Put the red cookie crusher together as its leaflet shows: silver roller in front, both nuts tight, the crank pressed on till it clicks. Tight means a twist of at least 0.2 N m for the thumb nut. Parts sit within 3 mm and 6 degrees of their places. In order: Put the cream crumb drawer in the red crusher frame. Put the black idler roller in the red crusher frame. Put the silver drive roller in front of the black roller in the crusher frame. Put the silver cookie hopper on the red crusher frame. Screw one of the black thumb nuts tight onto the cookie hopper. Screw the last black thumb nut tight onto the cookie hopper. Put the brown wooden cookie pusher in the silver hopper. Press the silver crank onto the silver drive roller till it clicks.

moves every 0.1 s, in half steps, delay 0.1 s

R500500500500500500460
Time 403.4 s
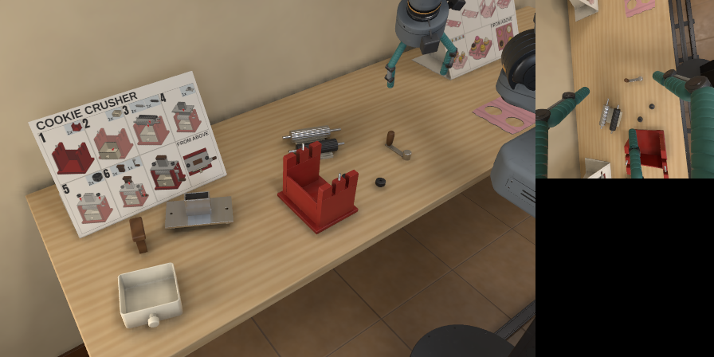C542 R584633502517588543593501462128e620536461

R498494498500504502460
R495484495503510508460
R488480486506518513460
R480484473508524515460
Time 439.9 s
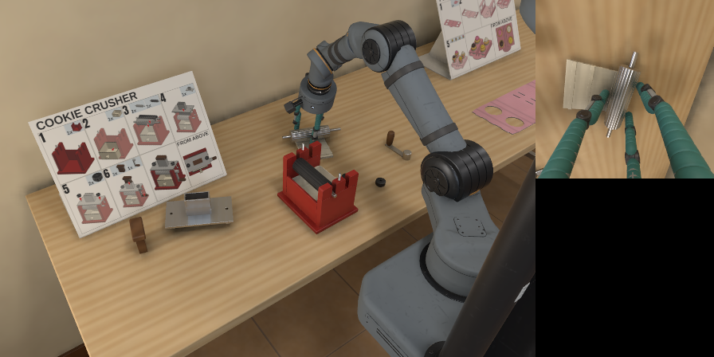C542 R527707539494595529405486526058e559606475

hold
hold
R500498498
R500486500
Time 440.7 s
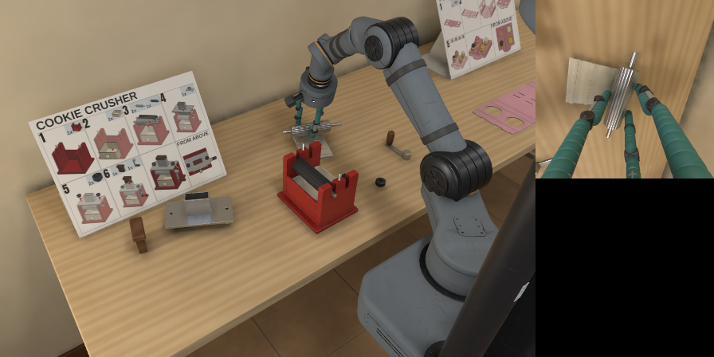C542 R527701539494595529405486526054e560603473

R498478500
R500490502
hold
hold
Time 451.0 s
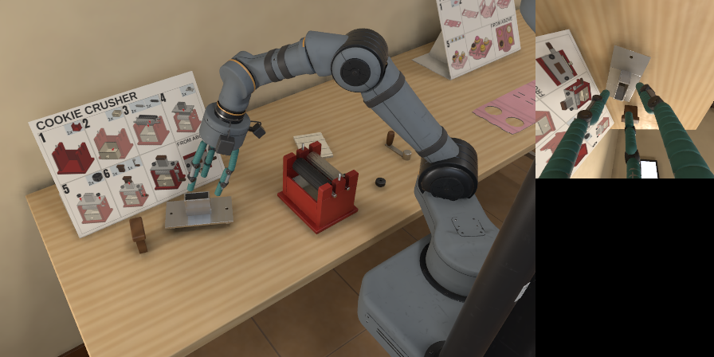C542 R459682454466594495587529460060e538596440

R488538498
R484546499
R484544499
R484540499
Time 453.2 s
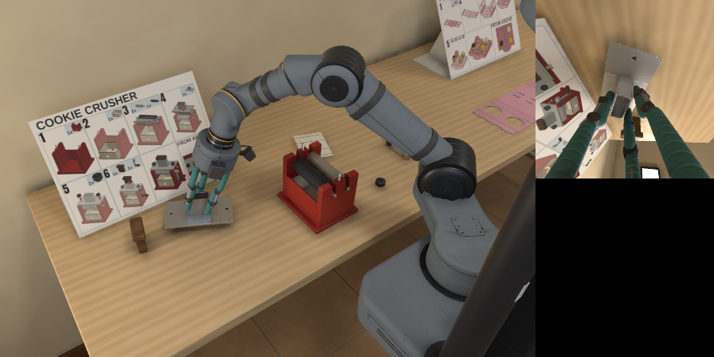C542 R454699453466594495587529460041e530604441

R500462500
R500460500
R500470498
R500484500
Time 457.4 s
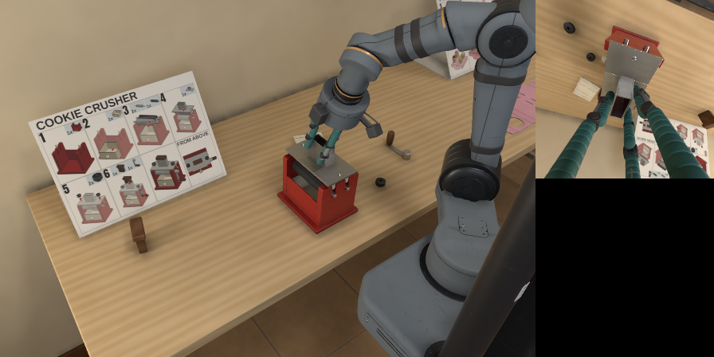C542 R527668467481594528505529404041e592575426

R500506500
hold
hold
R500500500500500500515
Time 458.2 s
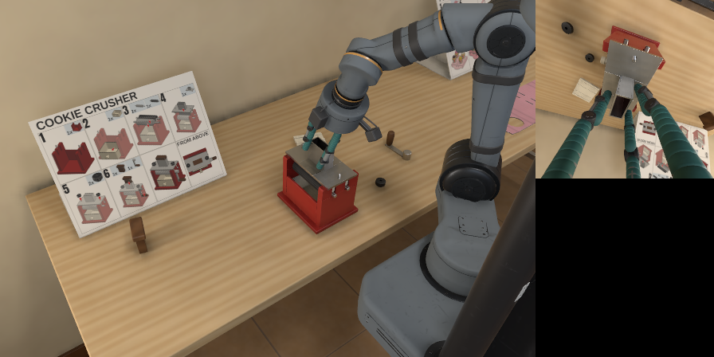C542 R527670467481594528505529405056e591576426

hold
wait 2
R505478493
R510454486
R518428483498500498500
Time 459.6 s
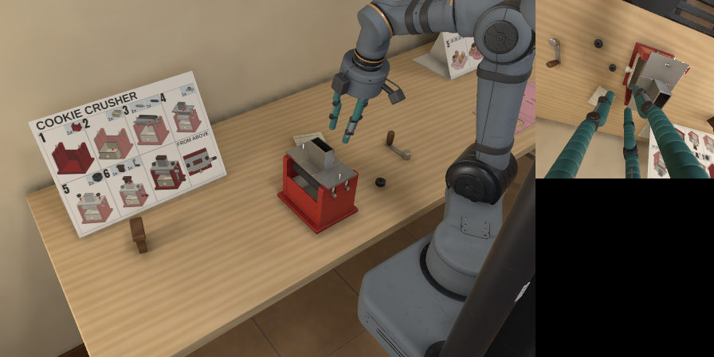C542 R544664480489598515507515401042e593576430

R526596538491500493500
R519600529491502493500
R514600522491502491500
R510592513493500493500
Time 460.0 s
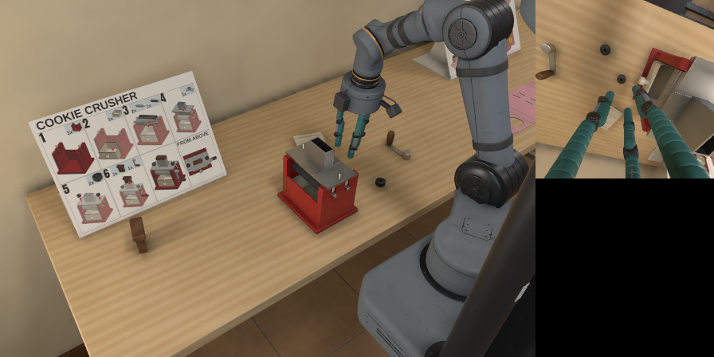C542 R549684489495600506507506400042e586583444

R505576507493500495500
R502552502495500497500
R500532502498500498500
R500514500
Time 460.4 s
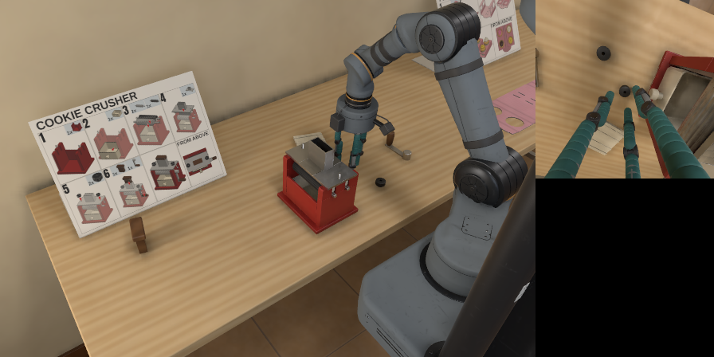C542 R551701491500600500507500400042e579590455

hold
hold
hold
hold
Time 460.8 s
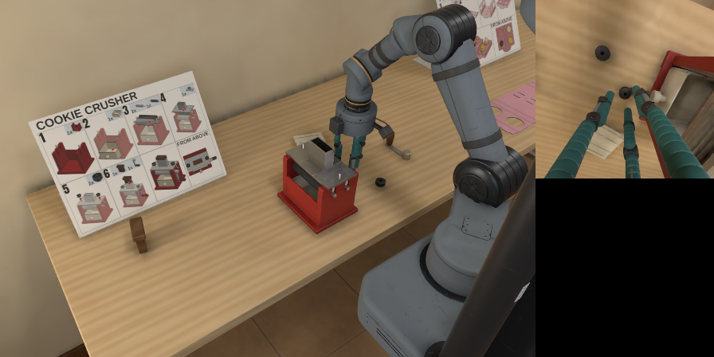C542 R551703491500600499507499400042e579591456

R500512498
R500524498
R500530500
R500530500
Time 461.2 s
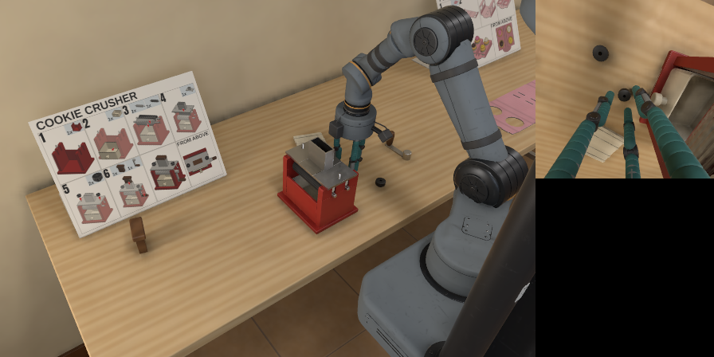C542 R551706491500600499507499400042e578592456

R500524500
R500516500
R500508500
hold
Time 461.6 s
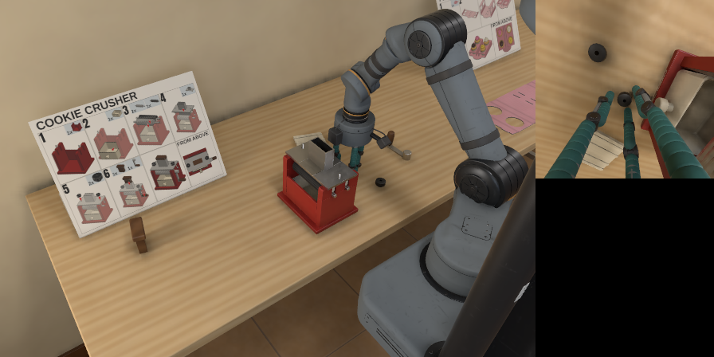C542 R551711491500600499507499400042e576594459

hold
R500500500500500500474
hold
hold
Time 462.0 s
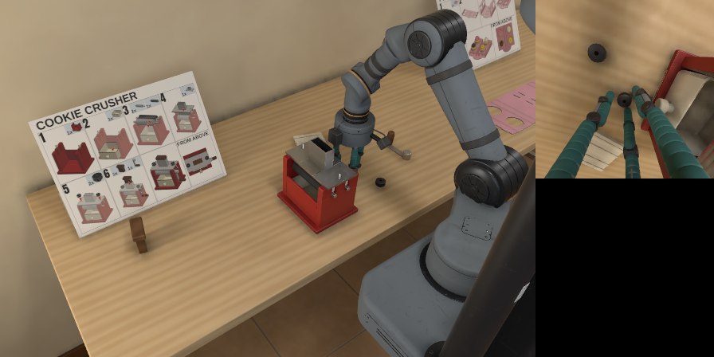C542 R551711491500600499507500400040e576594459

hold
hold
hold
R500496500
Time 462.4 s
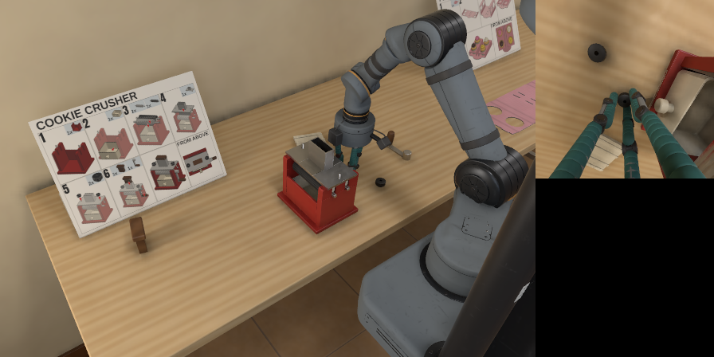C542 R551711491500600500507500400027e576594459

R500480500
R500464500
R500464500
R500474500
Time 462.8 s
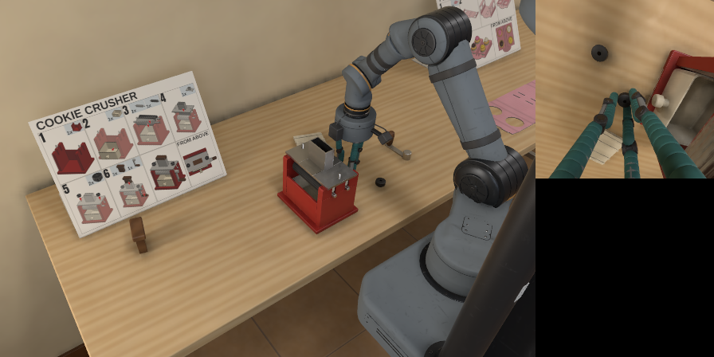C542 R551706491500600500507500400026e577592457

R500488500
R500496500
hold
hold
R498478500500496500500
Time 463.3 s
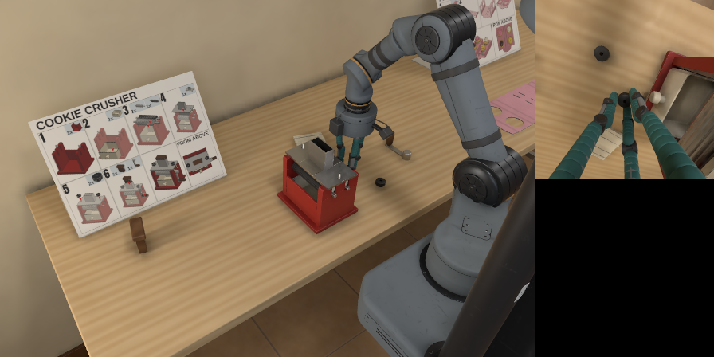C542 R551703491500600499507499400026e578590456

R496452499500490500500
R493424497500484500500
R487408496500480498500
R479402495500478498500
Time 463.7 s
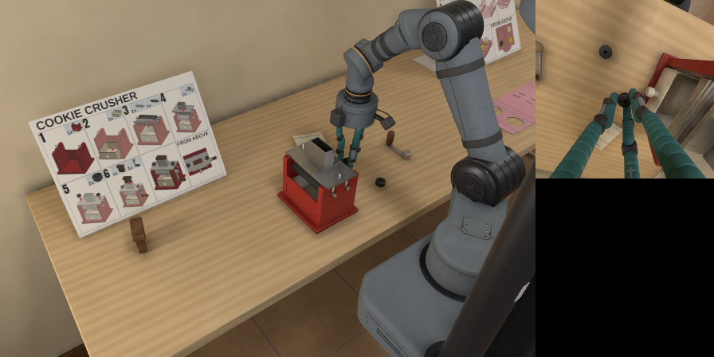C542 R550694490499600500514500401026e581587452

R469402493500478498500
R458404488498478498500
R447410486498478498500
R435420484500476500500
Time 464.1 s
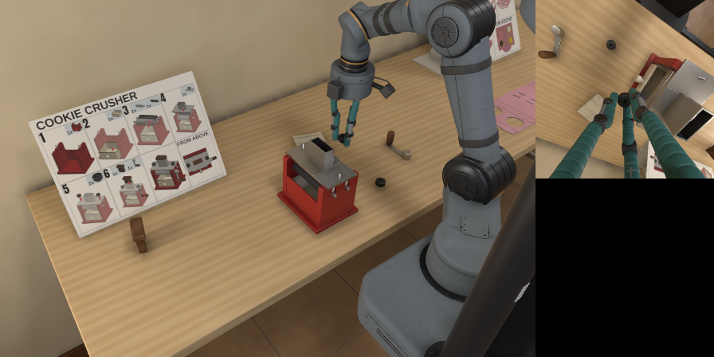C542 R544673489500600500530500405026e581582446

R424434482500476500500
R415464477500478498500
R413498477500478498500
R433532484500480500500
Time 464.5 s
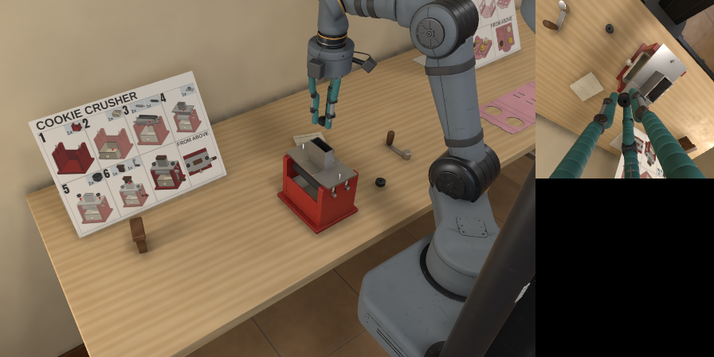C542 R528659485500600499545500411026e571582445

R460550490500484502500
R485546496500490502500
R498530498500494502500e503510508
R500514500
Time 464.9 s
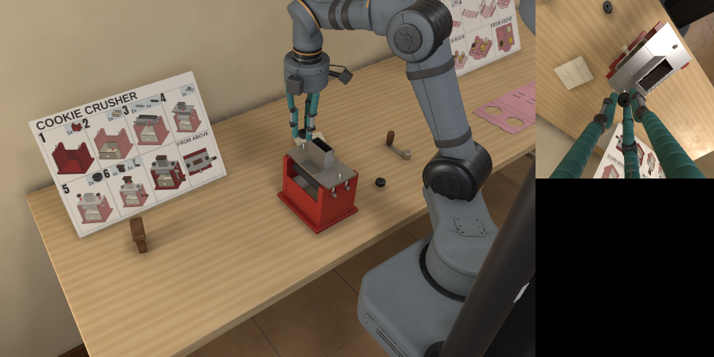C542 R519667482501600500556499417026e564584446

hold
R500502500
hold
hold
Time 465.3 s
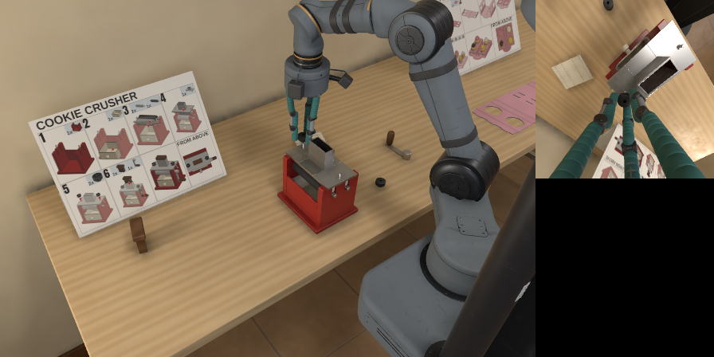C542 R518669482500600500557500418026e565585447

hold
R500506500
R500512500
R500514500
R500512500
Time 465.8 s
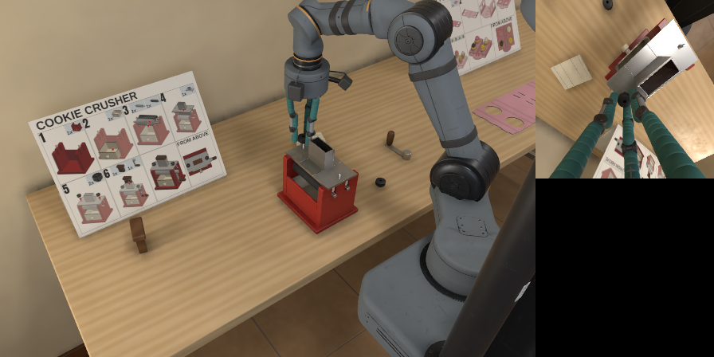C542 R518670482500600500557500418026e565586447

R500512500
R500512500
R500510500
R500508500498500502500
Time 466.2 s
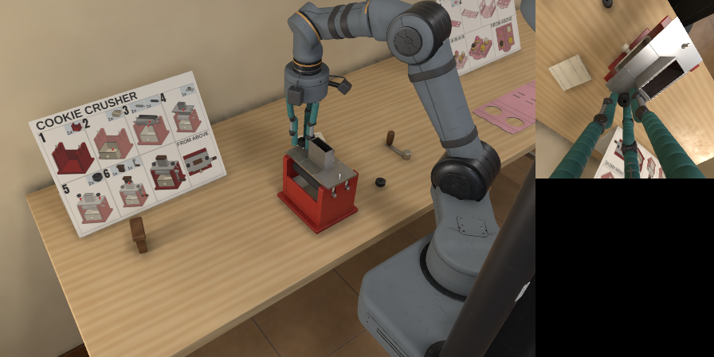C542 R519673482500600500557499418026e564586447

hold
R500504500500500500500
hold
hold
R500504500500542500500
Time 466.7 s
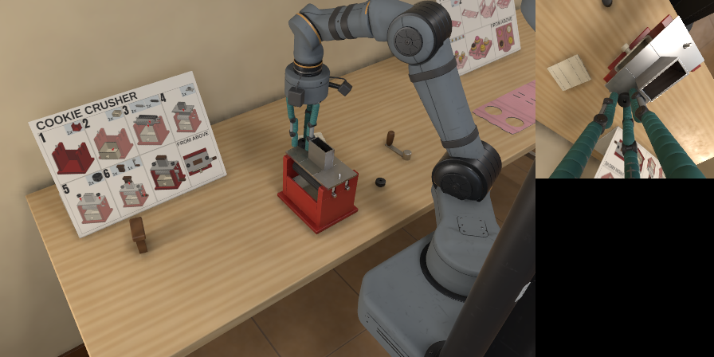C542 R519673482500600499557500418026e565586448

R500504500498584500500
R500504500498602500500
R500504500498604500500
R500504500498604500500
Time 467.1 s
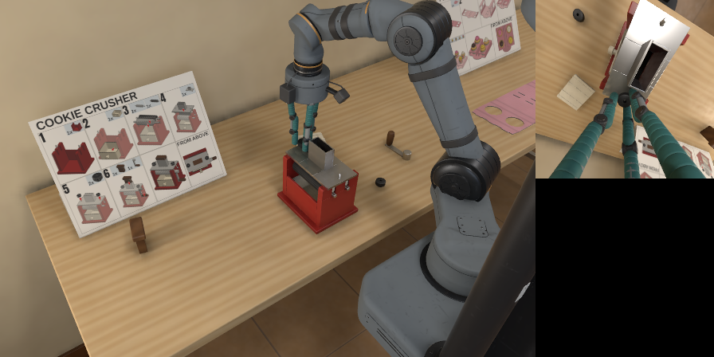C542 R519673482500600500511500401026e564586447

R500504500498604500500
R500504500498604500500
R500504500498604500500
R500504500498606500500
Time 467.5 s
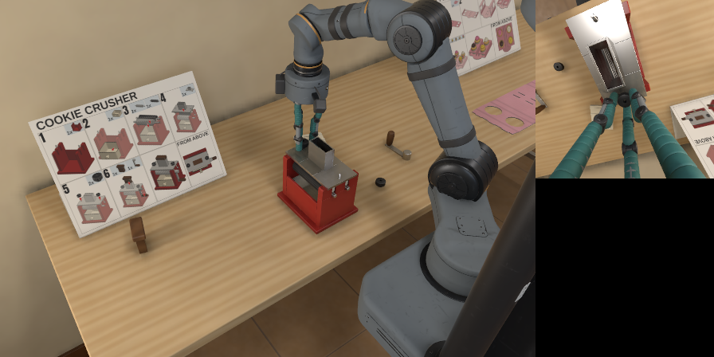C542 R519673482500600500440500420026e564585447

R500504502498604500500e503506504
R500504502498604500500
R500504502498604502500
R500504500498604500500
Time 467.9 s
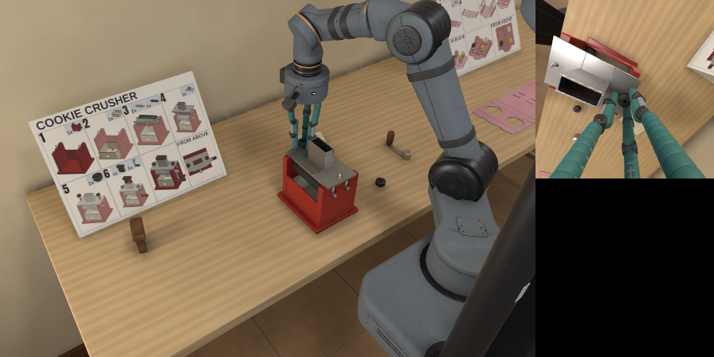C542 R519673482500600500401500484026e564586447

R500504500498604500500
R500504500498604500500
R500504500498604500500
R500504500498604500500
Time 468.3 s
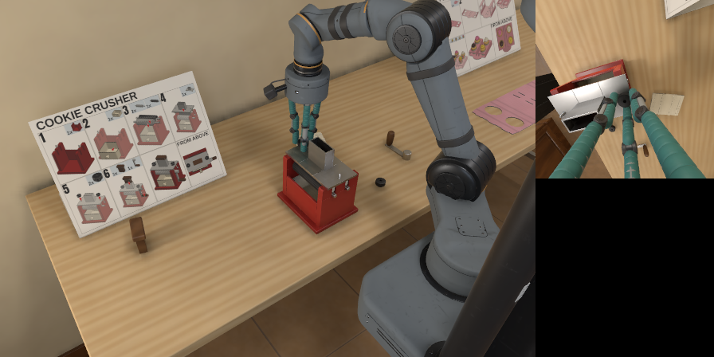C542 R519673482500600499418500557026e564585447

R502504500498604500500
R502504500498604500500
R502504500498604500500
R502504500498604500500e501504504
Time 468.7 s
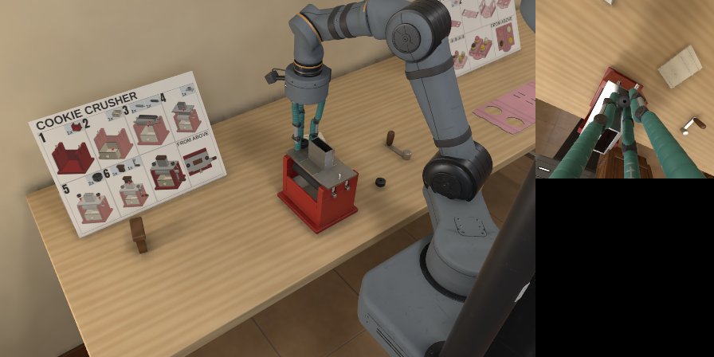C542 R519674482500600500480500598026e563584447

R502504500498606500500
R502504500498606500500
R500504500498598500500
R500504500498562500500
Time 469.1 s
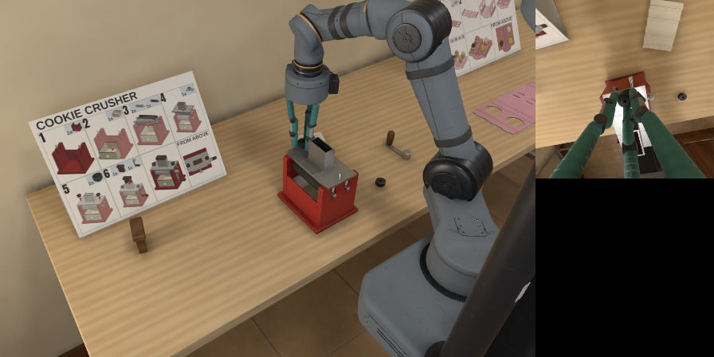C542 R519674482500600500554500584026e563584447

hold
hold
hold
R500502500498500500514
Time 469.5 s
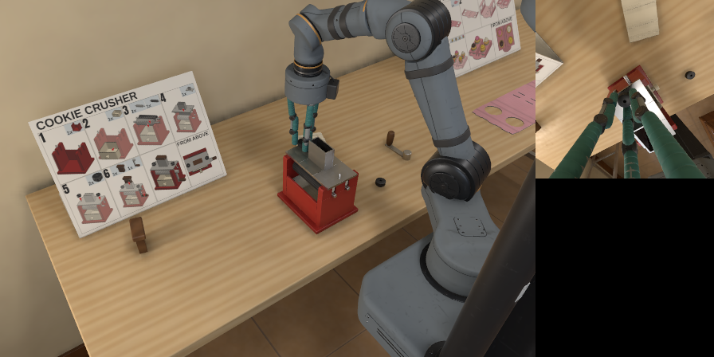C542 R519674482500600500574500567026e563584446

R500502500498500500506
hold
R502502500
R502500500500476500500
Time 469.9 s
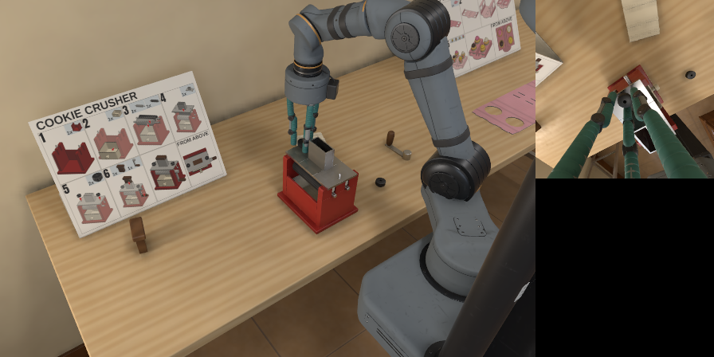C542 R519674482499600499574501567032e563584447

R500500500502432500500
R498500500502400500500
R500500500500390500500
R500500500500388500500
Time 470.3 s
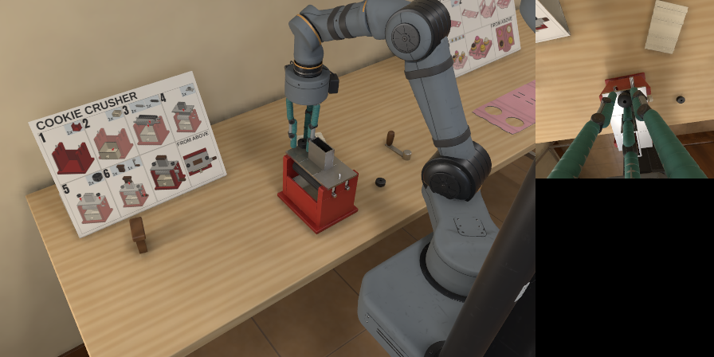C542 R519674482500600499530501595032e563584447

R500500502500388500500
R500500500502388500500
R500500500502388500500
R500500500500388500500e505508503
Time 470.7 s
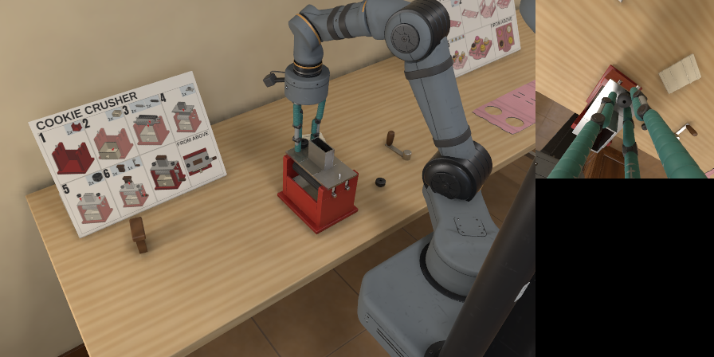C542 R519674482500600499450500586032e563585447

R500500502500390500500
R500500500500388500500
R498500500500388500500
R498500500500388500500
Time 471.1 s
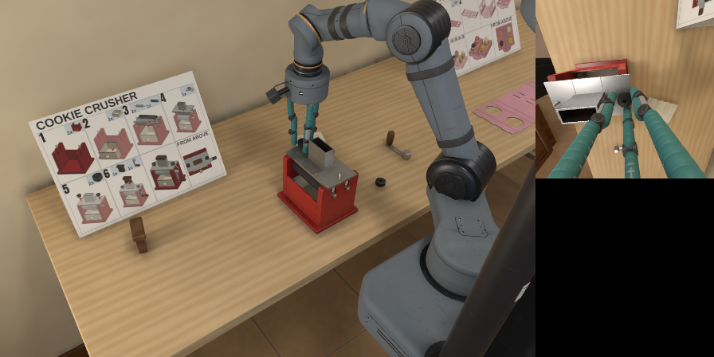C542 R519674482500600499402500521032e564586447

R500502500500388500500
R500500500500390502500
R500500500500388502500
R500500500502390500500
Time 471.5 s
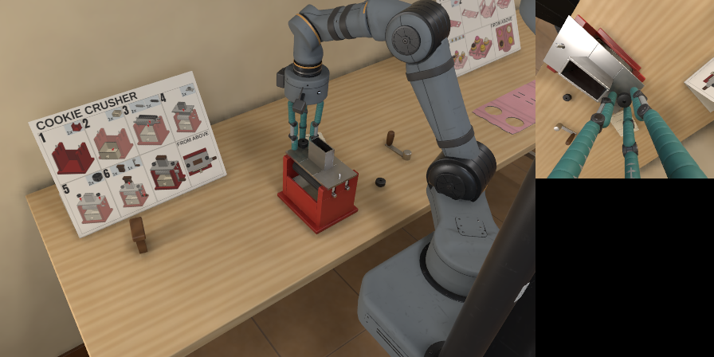C542 R518674482499600499418499442032e564586447

R500500500502390500500
R500500500500390500500
R502500500500388500500
R502500500502388500500
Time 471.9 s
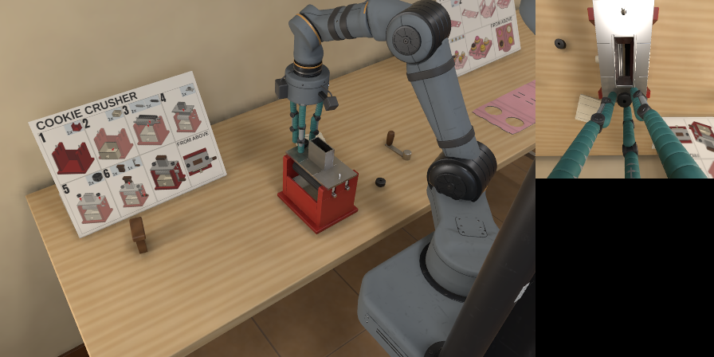C542 R518674482499600499487499401032e564586447

R500500498502388500500
R500500498500390500500
R500500500500390500500
R500500502502388500500e503508504
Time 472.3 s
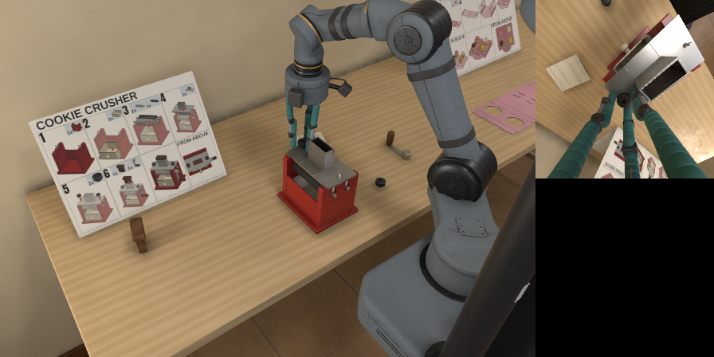C542 R519674482499600499565500424032e564586447

R500500500502388500500
R500500500502388500500
R500500500502390500500
R500500500500414500500
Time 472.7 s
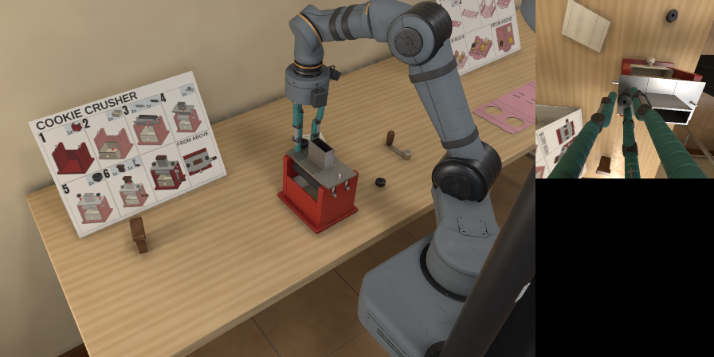C542 R519674482500600499600500497032e565587448

R500500500500456500500
hold
hold
R500500498500502500491
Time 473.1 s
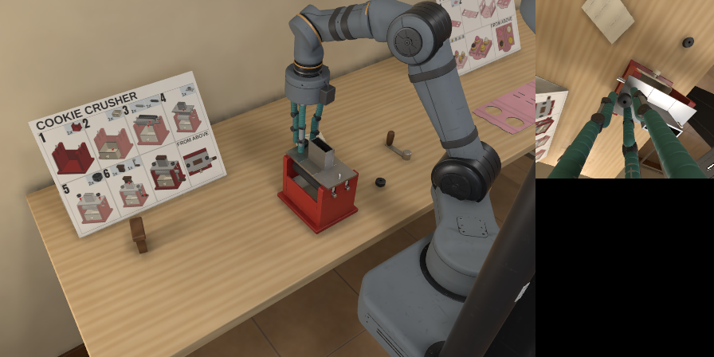C542 R519674482500600499597501526032e565586448

hold
hold
hold
hold
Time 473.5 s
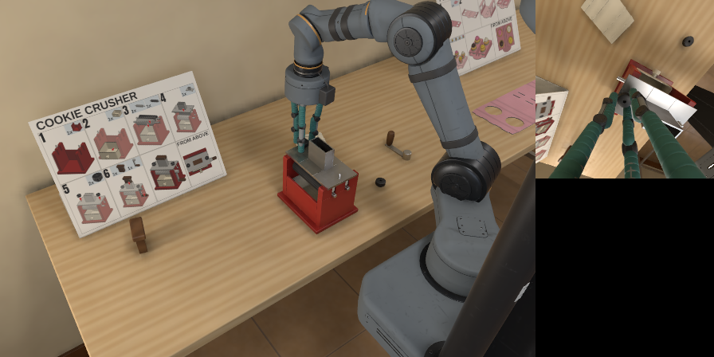C542 R519674482500600499597501525028e565586448

hold
R500500500500524500500
R500500500500568500500
R500500500498600500500
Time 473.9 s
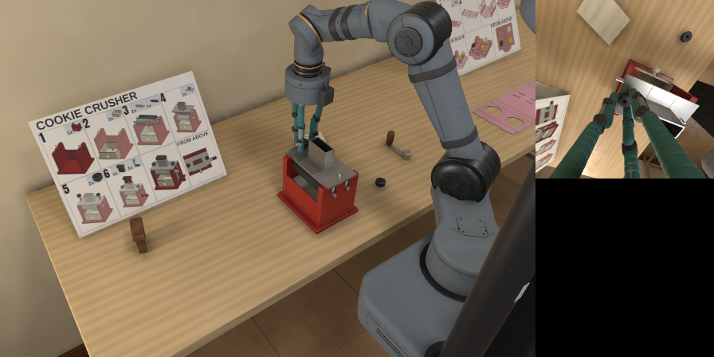C542 R519674482500600499599501512027e565586447

R500500500498610500500
R500500500498614500500
R500500500498612500500
R500500500498610500500e501506504
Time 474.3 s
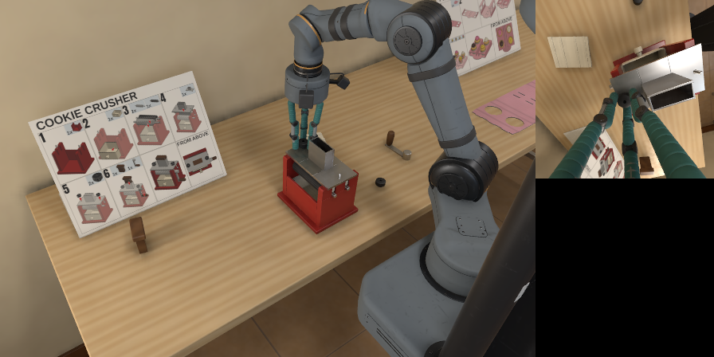C542 R519674482499600499576500435027e564586447

R500500500498612500500
R500500500498612500500
R500500500498612500500
R500500500498612500500
